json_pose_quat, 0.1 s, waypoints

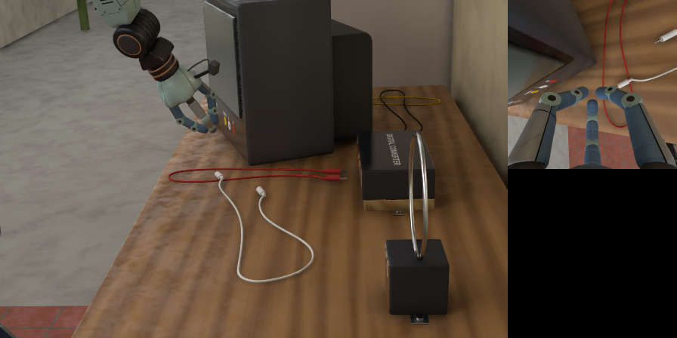R 405 354 107, 45 30 -84, -48 -71 -51, 13, tips 0 -15 147, 12 7 146, -12 7 147. Base. Camera 649 -1134 569, -10 93 -35, 99 8 -6
{"arm": {"position": [0.405, 0.354, 0.107], "rotation": [0.222, -0.909, 0.308, -0.173], "gripper": 0.013, "thumb": [0.000, -0.015, 0.147], "index": [0.012, 0.007, 0.146], "middle": [-0.012, 0.007, 0.147]}, "base": [0.000, 0.000, 0.000]}

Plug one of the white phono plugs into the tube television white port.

{"arm": {"position": [0.404, 0.329, 0.095], "rotation": [0.191, -0.884, 0.343, -0.256], "gripper": 0.028, "thumb": [0.000, -0.022, 0.147], "index": [0.019, 0.011, 0.147], "middle": [-0.019, 0.011, 0.147]}}
